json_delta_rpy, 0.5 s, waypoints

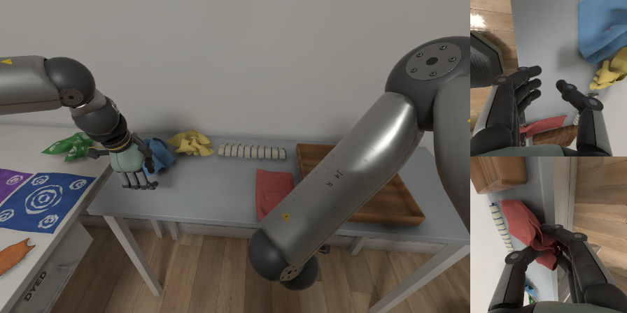R 483 -74 10, 72 0 -69, -69 0 -72, 0, tips 0 -6 145, 23 -4 144, 0 10 150, -23 -4 144. L 550 281 106, 26 -8 -96, 97 2 26, 24, tips 0 22 145, 23 -20 147, 0 -20 146, -23 -20 147. Base. Camera 139 9 551, 75 7 -65, 9 -100 0

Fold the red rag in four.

{"right": {"position": {"x": 0.1, "y": 0.0, "z": -0.4}, "thumb": {"thumb_x": 0.0, "thumb_y": 13.1, "thumb_z": -6.5}, "index": {"index_x": 0.0, "index_y": 7.9, "index_z": 0.9}, "middle": {"middle_x": 0.0, "middle_y": -16.1, "middle_z": -6.5}, "ring": {"ring_x": 0.0, "ring_y": 8.0, "ring_z": 0.9}}, "left": {"position": {"x": -0.1, "y": 0.1, "z": 0.0}, "thumb": {"thumb_x": 0.0, "thumb_y": -0.1, "thumb_z": 0.1}, "index": {"index_x": 0.0, "index_y": -0.3, "index_z": 0.1}, "middle": {"middle_x": 0.0, "middle_y": 0.2, "middle_z": 0.0}, "ring": {"ring_x": 0.0, "ring_y": -0.7, "ring_z": 0.3}}, "base": {"forward": 0.2, "left": -0.1, "turn_left": 0.0}}
